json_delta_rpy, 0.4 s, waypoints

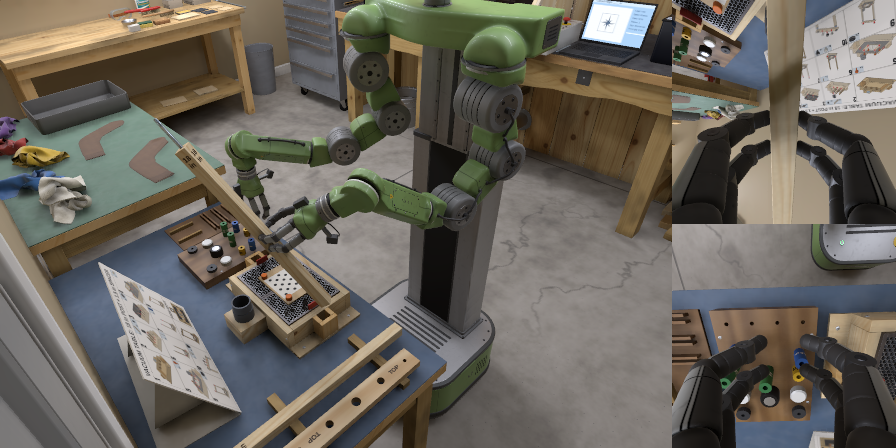R 405 -399 789, 0 0 -100, 1 100 0, 33, tips 19 -25 147, 18 25 146, -18 25 147, -18 -25 147. L 574 -17 1004, 60 -63 -50, 72 69 0, 21, tips 19 18 146, 18 -19 146, -18 -18 146, -18 19 146. Base. Camera 990 748 1663, -50 -63 -60, -75 66 -6

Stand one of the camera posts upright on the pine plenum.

{"right": {"position": {"x": -0.1, "y": 0.1, "z": 0.1}, "thumb": {"thumb_x": 0.0, "thumb_y": -0.1, "thumb_z": 0.0}, "index": {"index_x": 0.0, "index_y": 0.1, "index_z": 0.0}, "middle": {"middle_x": 0.0, "middle_y": -0.3, "middle_z": 0.0}, "ring": {"ring_x": 0.0, "ring_y": -0.1, "ring_z": -0.1}}, "left": {"position": {"x": -19.9, "y": -133.6, "z": 28.1}, "rotation": {"roll": -12.3, "pitch": -5.5, "yaw": -23.0}, "grip": 0.05, "thumb": {"thumb_x": -0.2, "thumb_y": -31.3, "thumb_z": -17.1}, "index": {"index_x": 0.0, "index_y": 43.3, "index_z": -27.5}, "middle": {"middle_x": 0.0, "middle_y": 44.9, "middle_z": -28.0}, "ring": {"ring_x": 0.0, "ring_y": -43.0, "ring_z": -27.0}}}
